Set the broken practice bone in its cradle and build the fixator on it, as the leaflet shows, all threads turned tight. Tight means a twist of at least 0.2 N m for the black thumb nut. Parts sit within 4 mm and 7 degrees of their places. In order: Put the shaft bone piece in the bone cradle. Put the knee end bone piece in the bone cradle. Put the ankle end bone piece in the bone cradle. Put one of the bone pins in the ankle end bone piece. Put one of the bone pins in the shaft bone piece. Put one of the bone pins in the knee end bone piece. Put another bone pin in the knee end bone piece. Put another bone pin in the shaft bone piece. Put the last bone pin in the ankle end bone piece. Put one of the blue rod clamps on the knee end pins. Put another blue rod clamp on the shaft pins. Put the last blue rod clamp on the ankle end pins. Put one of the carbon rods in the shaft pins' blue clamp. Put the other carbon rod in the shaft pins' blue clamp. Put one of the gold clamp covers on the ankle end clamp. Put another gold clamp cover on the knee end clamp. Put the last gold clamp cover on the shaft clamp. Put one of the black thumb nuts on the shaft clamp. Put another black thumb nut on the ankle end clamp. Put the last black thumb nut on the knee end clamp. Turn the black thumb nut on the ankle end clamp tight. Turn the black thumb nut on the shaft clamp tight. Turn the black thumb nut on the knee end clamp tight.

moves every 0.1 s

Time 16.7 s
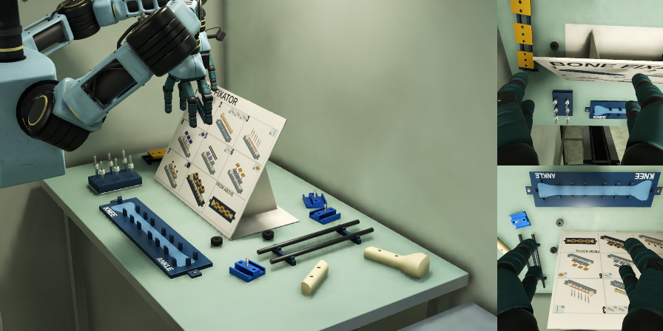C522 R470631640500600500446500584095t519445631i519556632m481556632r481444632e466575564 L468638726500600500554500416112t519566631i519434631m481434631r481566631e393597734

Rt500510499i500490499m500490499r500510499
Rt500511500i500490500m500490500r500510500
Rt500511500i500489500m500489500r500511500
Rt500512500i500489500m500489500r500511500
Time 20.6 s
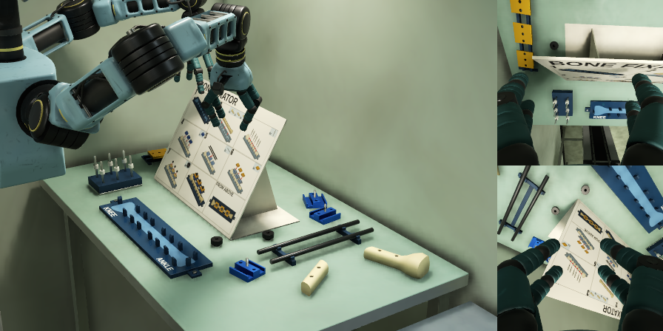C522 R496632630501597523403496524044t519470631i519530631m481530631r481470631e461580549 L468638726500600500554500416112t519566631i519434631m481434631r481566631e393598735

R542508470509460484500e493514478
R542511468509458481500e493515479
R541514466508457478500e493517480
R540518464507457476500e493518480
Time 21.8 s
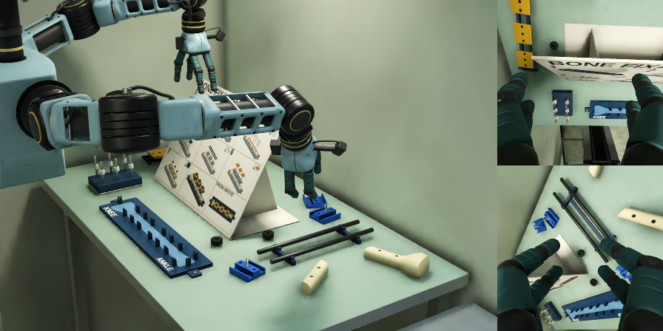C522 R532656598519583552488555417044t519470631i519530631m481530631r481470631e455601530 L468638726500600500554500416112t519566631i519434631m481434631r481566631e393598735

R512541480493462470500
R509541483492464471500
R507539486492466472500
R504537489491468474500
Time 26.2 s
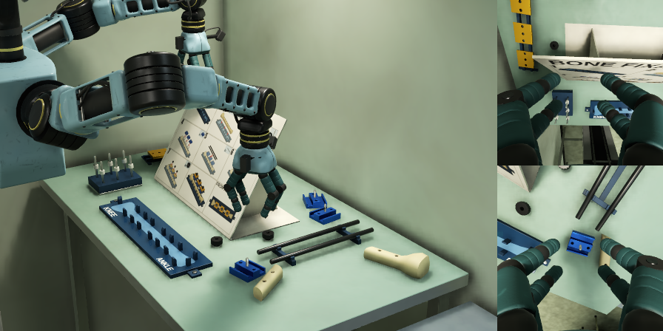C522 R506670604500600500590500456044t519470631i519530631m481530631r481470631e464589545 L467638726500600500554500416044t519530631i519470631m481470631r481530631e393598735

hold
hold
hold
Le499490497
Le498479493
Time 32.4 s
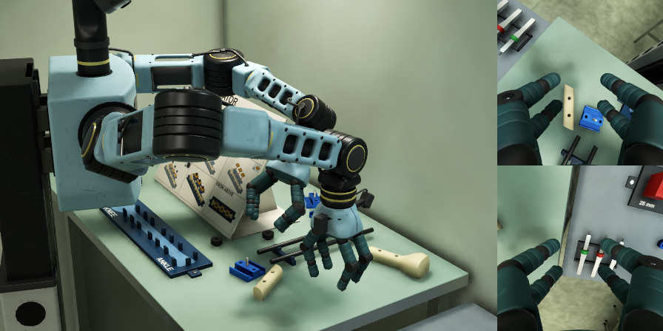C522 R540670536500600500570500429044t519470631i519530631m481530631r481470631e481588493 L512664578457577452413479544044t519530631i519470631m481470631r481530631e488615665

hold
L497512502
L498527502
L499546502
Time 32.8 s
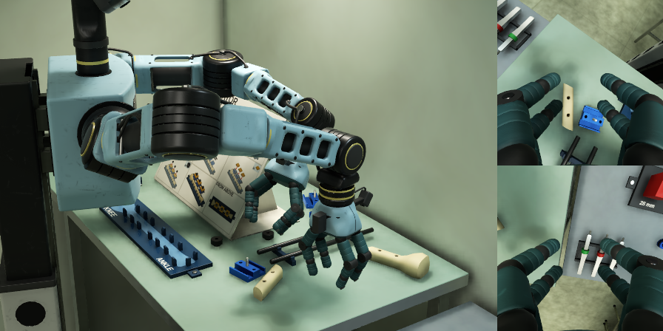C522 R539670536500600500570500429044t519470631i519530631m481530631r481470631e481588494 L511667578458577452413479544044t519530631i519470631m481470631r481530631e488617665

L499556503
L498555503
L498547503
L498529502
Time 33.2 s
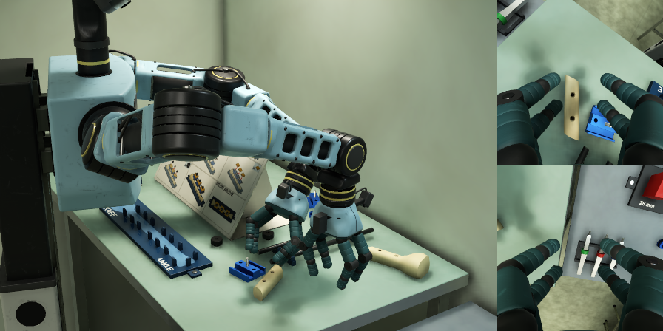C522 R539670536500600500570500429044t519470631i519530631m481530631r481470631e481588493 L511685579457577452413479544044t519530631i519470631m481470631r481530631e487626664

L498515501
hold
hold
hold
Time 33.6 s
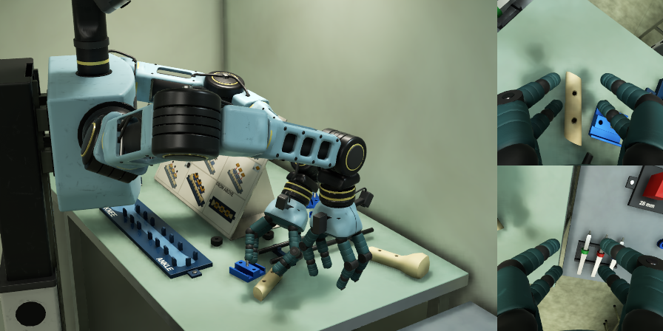C522 R539670536500600500570500429044t519470631i519530631m481530631r481470631e481588493 L511689579458577452413479544044t519530631i519470631m481470631r481530631e487628663

L501504500500499499500
L502509500
L502515500
L501517500
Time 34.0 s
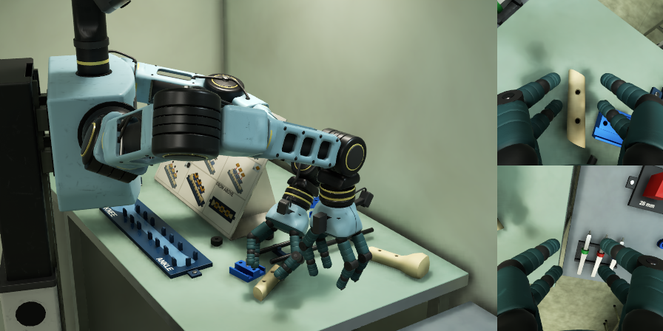C522 R539670536500600500570500429044t519470631i519530631m481530631r481470631e481588494 L512692579458577452412479543044t519530631i519470631m481470631r481530631e487630662

L499517501
L498515501
L498511501
L499508501
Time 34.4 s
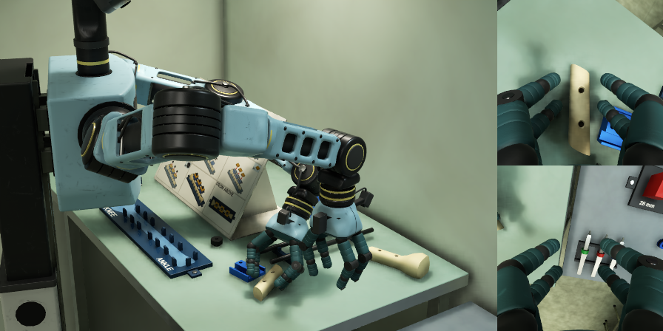C522 R539670536500600500570500429044t519470631i519530631m481530631r481470631e481588494 L512697579458577452412479543044t519530631i519470631m481470631r481530631e486633661

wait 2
L498502501
Lm500498500
hold
Lm500497501
Lt500488500i500512500m500510501r500488500
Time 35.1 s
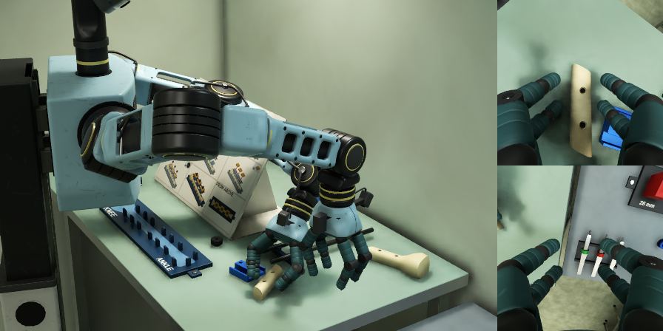C522 R539670536500600500570500429044t519470631i519530631m481530631r481470631e481588494 L512698578459577451412480543044t519530631i519470631m481471630r481530631e486633660

hold
Lt500491500i500508500m500508501r500492500
Lt500493498i500511497m500511497r500489497
Lt500485494i500523490m500523491r500477490
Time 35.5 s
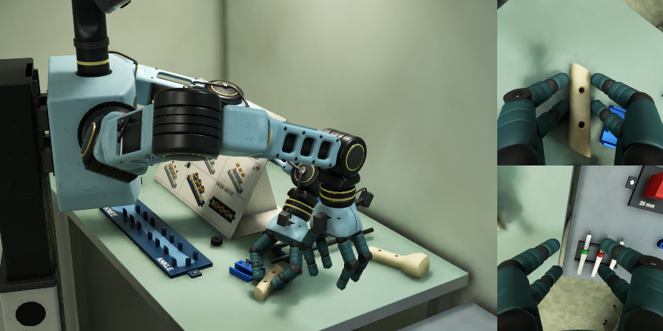C522 R539670536500600500570500429044t519470631i519530631m481530631r481470631e481588494 L512698579459577452412480543022t519519631i519481631m481480631r481520631e486633660

Lt500480491i500530485m500531485r500469485
Lt500486494i500521489m500527487r500472487
Lt500509504i500487506m500501501r500499501
L499496501t500510504i500485506
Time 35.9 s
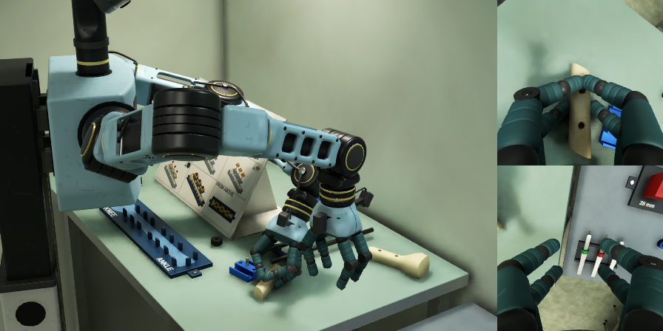C522 R539670536500600500570500429044t519470631i519530631m481530631r481470631e481588494 L512698579459577452412480543000t519509627i519496625m481482630r481518631e486633660

L499490501t500509504
L497479502500499500500r500496500e503486507
L494466505500497500500t500501501i500498501m500504500e505477516
L488458512500494500500r500496499
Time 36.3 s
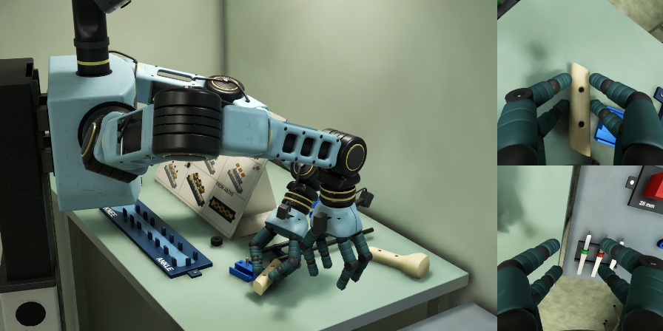C522 R539670536500600500570500429044t519470631i519530631m481530631r481470631e481588494 L512693579459577451411480542019t519518631i519483631m481480632r481519632e487629663

L479456521500489500500m500505499r500495499
L472460529500484500500r500495498
L466466535500481500500m500506498
L463474538500479501500r500494498
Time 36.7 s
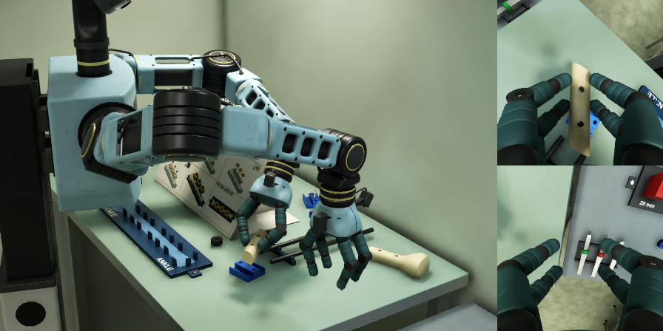C522 R539670536500600500570500429044t519470631i519530631m481530631r481470631e481589493 L504679587468578446406481527018t519517631i519483631m481480632r481519632e485619682

L461482539500478501500m500507498r500494498
L460492539499478501500e468473553
L459502539499478501500m500507497e465476548
L461512538499479501500m500508497r500493498e466481540
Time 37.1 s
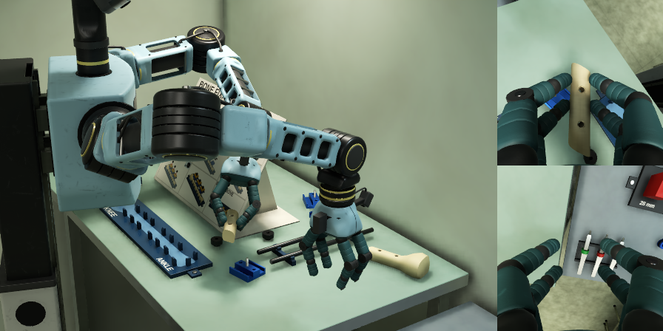C522 R539670536500600500570500429044t519470631i519530631m481530631r481470631e481589493 L492676600483578439402481502018t519517631i519483631m481481632r481519632e474609701

L463521535500480501500r500493497e470486531
L468525530500483501500m500508497r500492497
L474526523500486501500
L481520516500491501500m500509497e489502511
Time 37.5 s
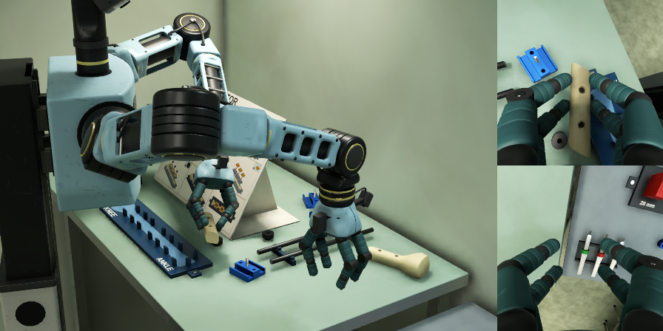C522 R539670536500600500570500429044t519470631i519530631m481530631r481470631e481589493 L482683610496577436404480481018t519517631i519483631m481481631r481519631e465605710

Lr500491497
hold
L498501501m500510497
hold
Lr500490497
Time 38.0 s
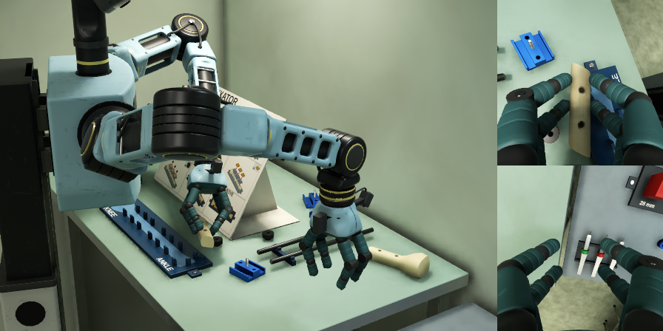C522 R539670536500600500570500429044t519470631i519530631m481530631r481470631e481588494 L480686612498577436405479477018t519517631i519483631m481481631r481519631e464606712

Lm500511497
hold
Lm500511496r500489497
B499501502
Lm500512496 B498502505
B496503508
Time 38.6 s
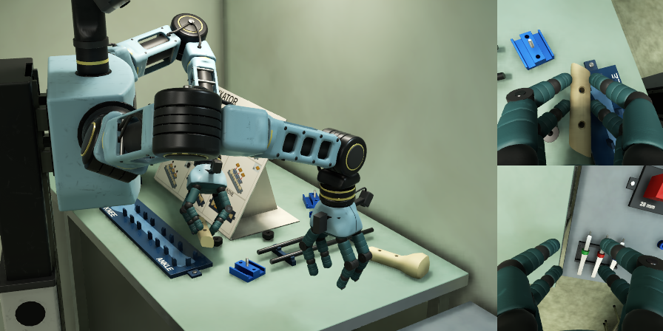C522 R539670537500600500571500429044t519470631i519530631m481530631r481470631e481588494 L479686613499577437405479477018t519517631i519483631m481482631r481519632e463606712

R498499501 Lr500488496 B495503511
Lm500512496 B494504513
Lr500487496 B494504514
Lm500513496 B493505515
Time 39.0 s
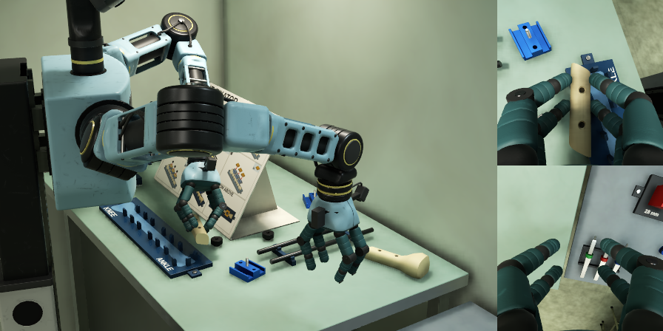C522 R539670542500600500573500432044t519470631i519530631m481530631r481470631e482588497 L476686616501577437406479474018t519517631i519483631m481482631r481519631e456606715

B492505517
Lr500486496 B492506518
B492506518
Lm500514495r500486495 B493506517
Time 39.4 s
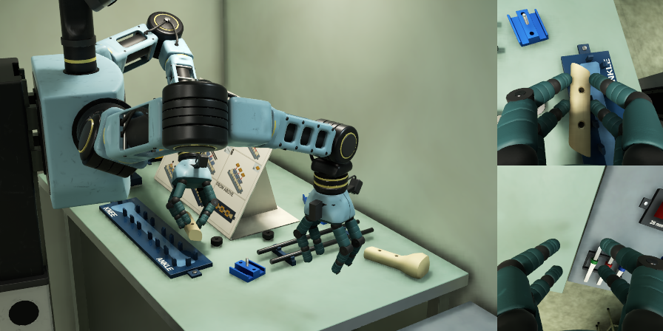C522 R538670550500600500577500436044t519470631i519530631m481530631r481470631e483588502 L471686621504577437407479469018t519517631i519483631m481481632r481518632e447606718

B493505516
B493505515
Lm500515495r500486495 B493504514
B495504512
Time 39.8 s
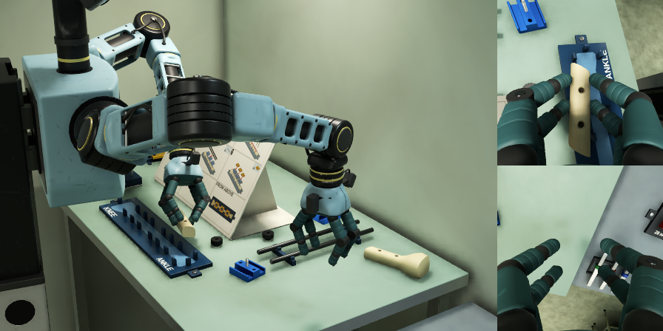C522 R537670557500600500579500439044t519470631i519530631m481530631r481470631e484588507 L467686624507577437409479465018t519517631i519483631m481481632r481518632e438606721

Lm500515494 B496503509
Lm500516494r500485494 B497502506
B498501504
hold
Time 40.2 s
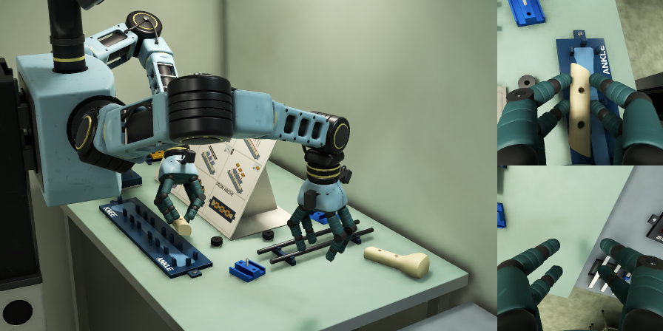C522 R536670560500600500581500441044t519470631i519530631m481530631r481470631e485588509 L465686626508577437409479463018t519517631i519483631m481481631r481518632e434606722

B499501502
Lm500517494 B498501504
B497502507
Lm500517493 B496503510
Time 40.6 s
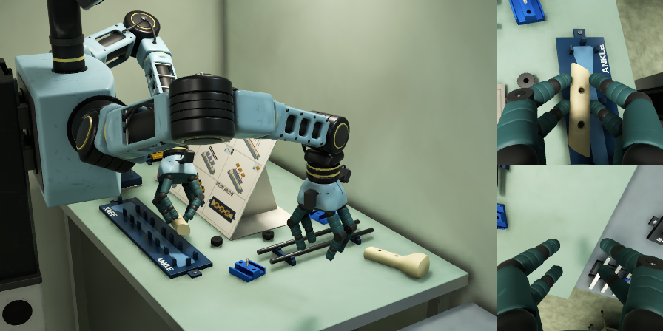C522 R536670562500600500581500442044t519470631i519530631m481530631r481470631e485588510 L464686627509577437410479462018t519517631i519483631m481481631r481518631e432606722

Lr500484493 B495504512
Lm500518493 B494505514
B493505515
B492506517
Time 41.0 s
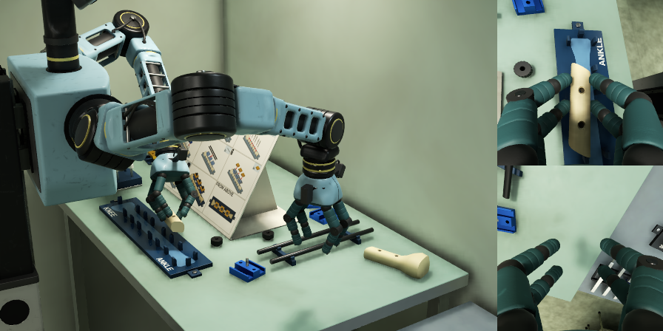C522 R534670568500600500583500445044t519470631i519530631m481530631r481470631e486588514 L460686630511577438411479458018t519517631i519483631m481482631r481518631e424606724

Lr500483494 B492506517
Lm500518493 B492506518
B492505517
B493505517
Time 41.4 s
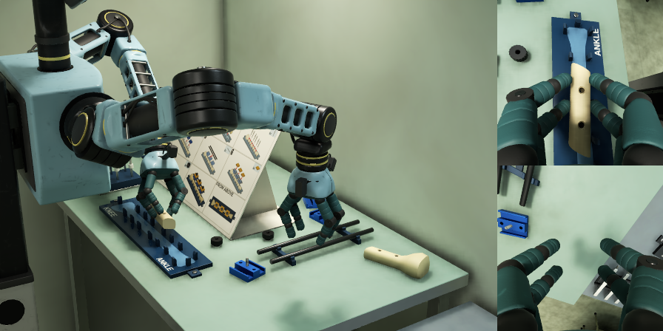C522 R532670575500600500586500449044t519470631i519530631m481530631r481470631e486588519 L454686634515577438414479454018t519517631i519483631m481482631r481518631e414606726

Lm500519493r500482494 B493505515
Lr500482493 B494504514
B495504512
Lr500481493 B496503510
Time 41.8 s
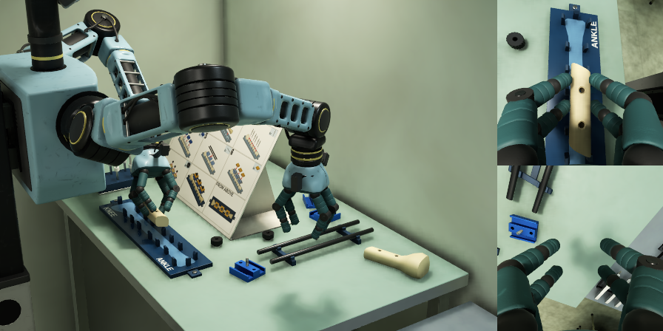C522 R530670581500600500588500453044t519470631i519530631m481530631r481470631e486588523 L450686636517577439416479450018t519517631i519483631m481482631r481519631e406606727

Lm500519492 B497502507
B498501504
hold
Lm500520492r500480493 B499501502
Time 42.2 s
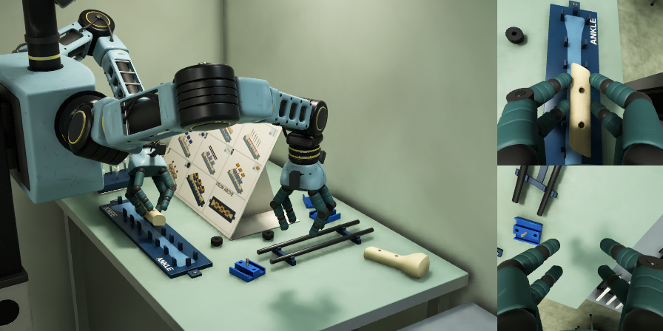C522 R529670583500600500589500454044t519470631i519530631m481530631r481470631e486588525 L449686637518577439416479449018t519517631i519483631m481482631r481518631e403606727

B498501504
Lr500480492
hold
hold
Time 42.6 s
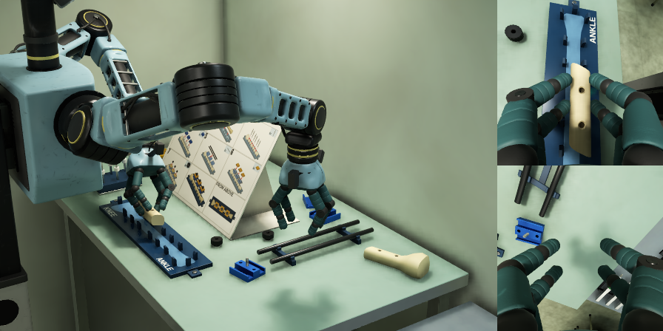C522 R528670584500600500589500455044t519470631i519530631m481530631r481470631e486588525 L448686638518577439417480449018t519517631i519483631m481482631r481518632e402606727

Lr500479492
Lm500521492
hold
Lr500479491
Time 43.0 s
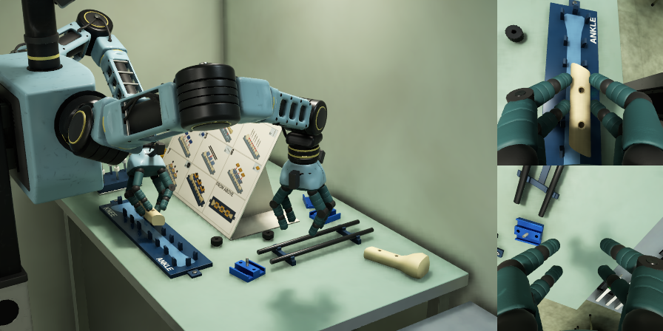C522 R529670584500600500589500455044t519470631i519530631m481530631r481470631e486588525 L448686638518577439417479449018t519517631i519483631m481482631r481518632e402606727

Lm500521491
hold
Lm500522491r500479491
hold
Lr500478491
Lm500522490
L499502500501500499500
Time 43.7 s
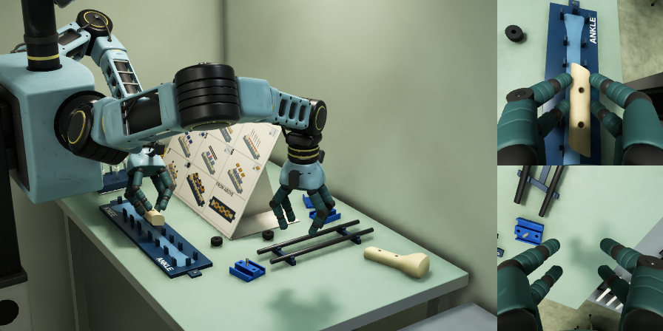C522 R529670584500600500589500455044t519470631i519530631m481530631r481470631e486588525 L448686638518577439417479449018t519517631i519483631m481482631r481518631e402606727

L500505498503499496500r500478490e506501497
L501508497504499495500m500523490e508503497
L500510497e506508499
L499512499e503514500
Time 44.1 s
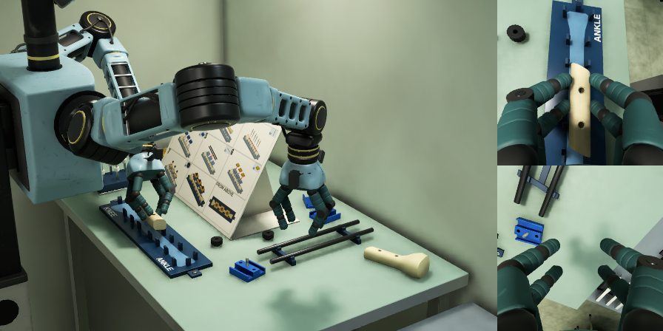C522 R529670584500600500589500455044t519470631i519530631m481530631r481470631e486588525 L449689637522579442416485447018t519517631i519483631m481482631r481518631e404607726

L499513500e502514501
L499513500r500477490e503512500
L499512500
L498511500
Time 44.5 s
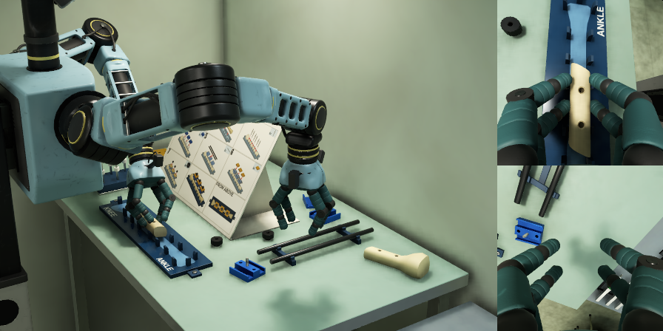C522 R529670584500600500589500455044t519470631i519530631m481530631r481470631e486589525 L449694637522579442416485447018t519517631i519483631m481482631r481518631e405611726

L498508500m500524489
L498506500
Lr500477489
hold
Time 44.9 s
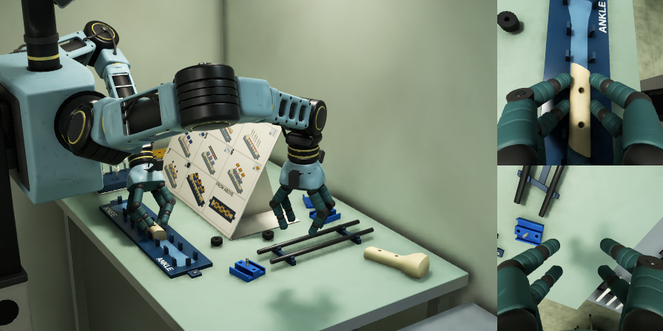C522 R529670584500600500589500455044t519470631i519530631m481530631r481470631e486589525 L448696637522579442416485447018t519517631i519483631m481482631r481518631e405613726

Lr500476489
L499500500
hold
Lt500504500i500495500m500520490r500481490
Lt500512500i500488500m500512492r500489493
Lm500510493r500491493
Lm500508494r500492494
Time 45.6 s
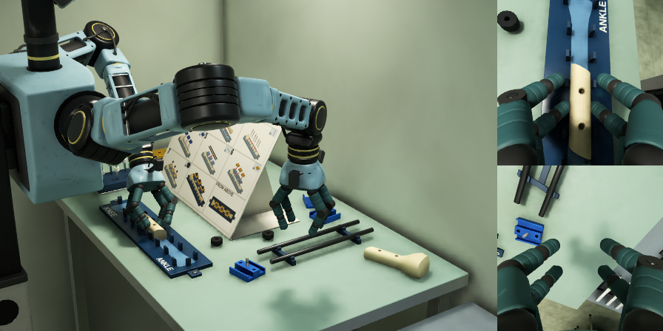C522 R529670584500600500589500455044t519470631i519530631m481530631r481470631e486589525 L449696637522579442416485447038t519528631i519474631m481482629r481519629e405613726

Lm500506496r500494496
Lm500505497r500496498
L498499500m500503498r500497499
L498493500m500501499r500499500e496499502
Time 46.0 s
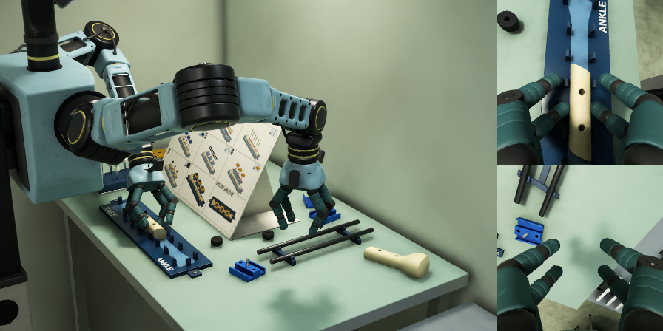C522 R529670584500600500589500455044t519470631i519530631m481530631r481470631e486589525 L448695637522579442416485447042t519529631i519471631m481481628r481519628e405613726

L498485500m500499500r500501500e491499504
L498476500m500498501r500502501e489494504
L499468500m500497502r500504502
L502455506502500500500m500495502r500505502
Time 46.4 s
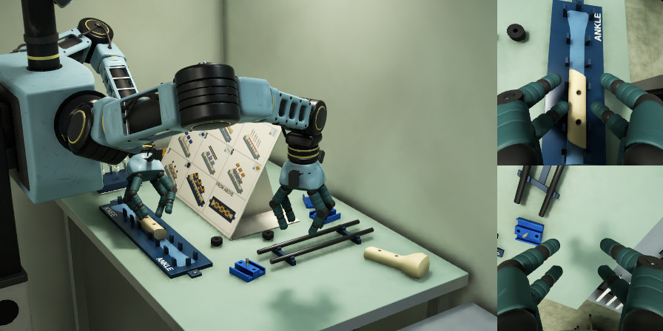C522 R528670584500600500589500455044t519470631i519530631m481530631r481470631e486588525 L448687637522579442416485447042t519529631i519471631m481478629r481522629e402611728

L505445514505500502500m500493502r500507502
L509441526510501504500m500494502
L512443537514502505500r500504501
L515448547518502507500
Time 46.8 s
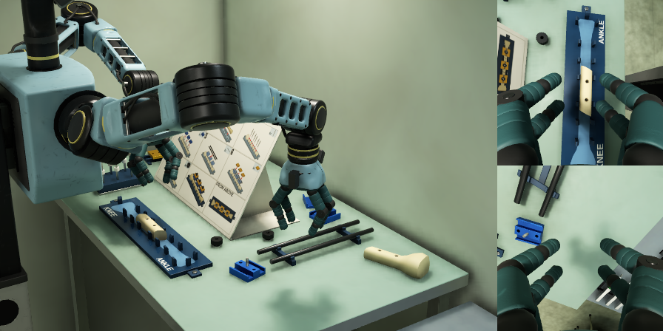C522 R528670584500600500589500455044t519470631i519530631m481530631r481470631e486588525 L452669647519586452417489446042t519529631i519471631m481472631r481528631e395600728

L518453553520502508500
L519458557522502509500m500499500e499473491
L520463559523502509500e506474488
L521470561523502509500e510476487
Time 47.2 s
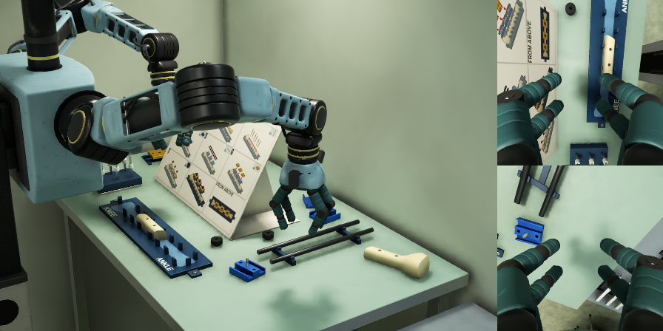C522 R529670584500600500589500455044t519470631i519530631m481530631r481470631e486588525 L458655666510596474416494446042t519529631i519471631m481471631r481528631e392592726

L521477560523502508500
L519485554521501507500
L515491545518501506500
L510496530513500504500
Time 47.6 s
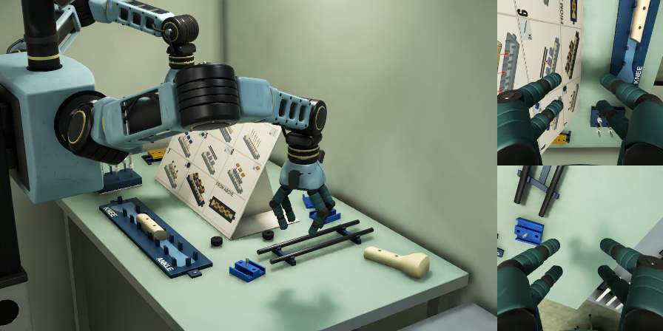C522 R529670584500600500589500455044t519470631i519530631m481530631r481470631e486588525 L465650683501600495415499447042t519529631i519471631m481471631r481528631e396586723

hold
L501500506
hold
hold
hold
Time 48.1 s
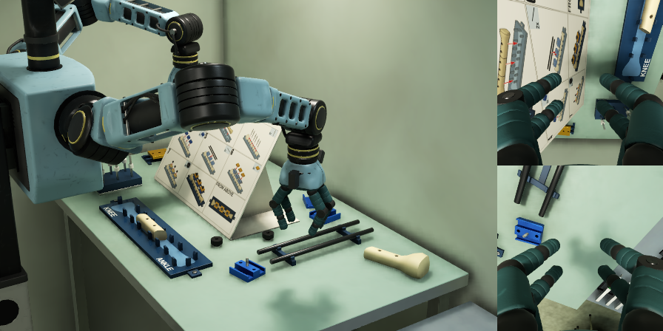C522 R528670584500600500589500455044t519470631i519530631m481530631r481470631e486588525 L465650686500600500416500446042t519529631i519471631m481471631r481528631e398586721

B502500509
B505500524
B509499543
B512499556
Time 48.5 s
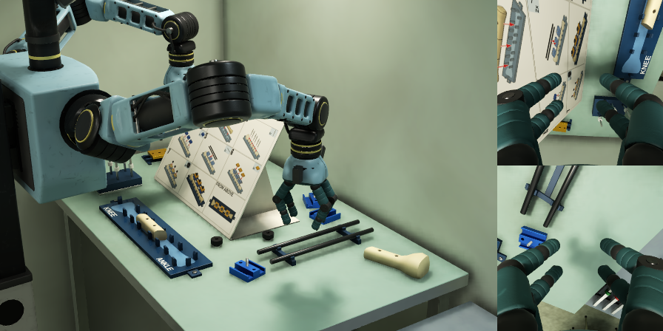C522 R531670593500600500592500460044t519470631i519530631m481530631r481470631e493588532 L462650691500600500419500441042t519529631i519471631m481471631r481528631e393586722

B514499565
B514499566
B513499562
B511499551
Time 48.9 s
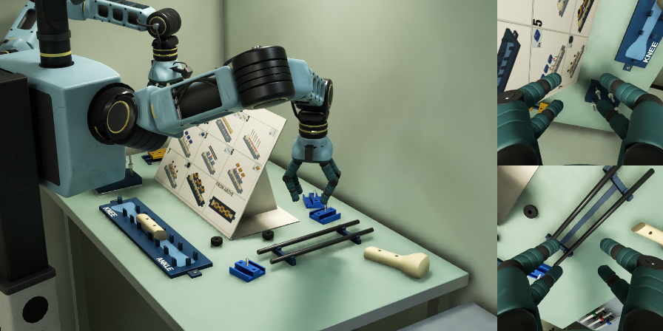C522 R536670623500600500598500478044t519470631i519530631m481530631r481470631e510588555 L450651706500600500431500427042t519529631i519471631m481471631r481528631e376586723

B508500535
B503500516
hold
hold
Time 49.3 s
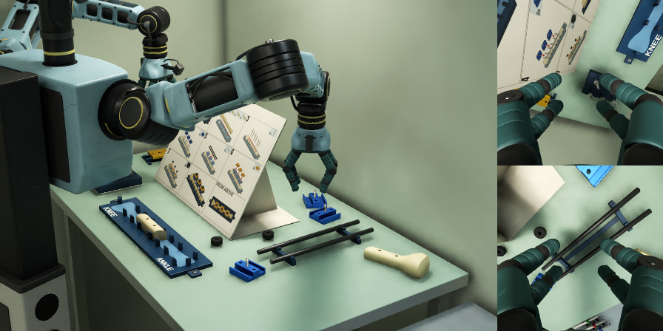C522 R536670633500600500599500484044t519470631i519530631m481530631r481470631e514588564 L445650711500600500436500423042t519529631i519471631m481471631r481528631e370586723

hold
hold
hold
hold
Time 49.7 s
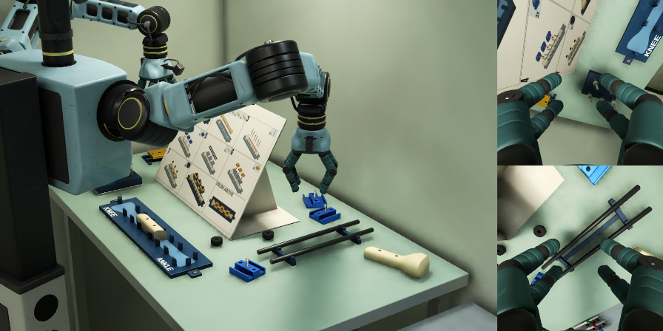C522 R536670632500600500599500484044t519470631i519530631m481530631r481470631e514588564 L445650710500600500436500423042t519529631i519471631m481471631r481528631e370586723

hold
hold
hold
hold
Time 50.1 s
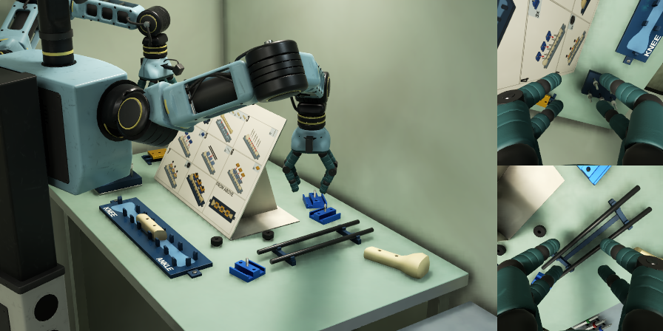C522 R536670632500600500599500484044t519470631i519530631m481530631r481470631e514588563 L445650710500600500436500423042t519529631i519471631m481471631r481528631e370586723

hold
R504497498501503499500
R518493492502512497500
R540486481504525494500e498513480
R561482466507541492500e497525470
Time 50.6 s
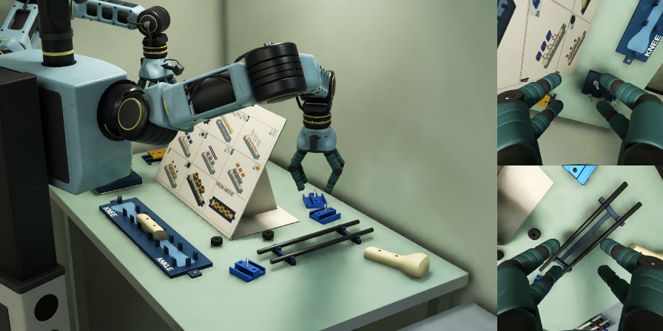C522 R542668630503600502596498473044t519470631i519530631m481530631r481470631e514590561 L445650710500600500436500423042t519529631i519471631m481471631r481528631e370586723

R576483450509555491500e496538463
R581491436510567493500e496548465
R576506429510575497500e497558472
R563525433510579502500e499567484 Le501500500
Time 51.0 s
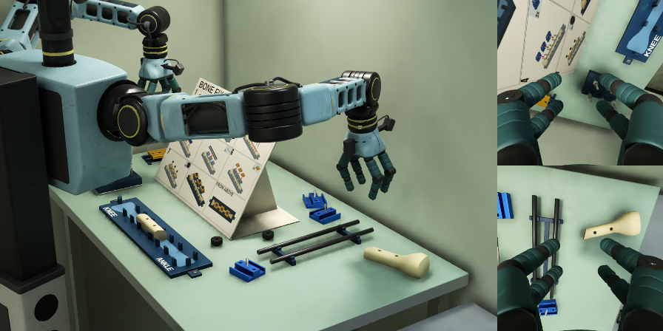C522 R568664612513599508556499417044t519470631i519530631m481530631r481470631e512605548 L445650710500600500436500423042t519529631i519471631m481471631r481528631e370586723

R545542446507577507500e503571499
R528553466504571510500e506568514
R514554489501561511500
R504548508498550511500
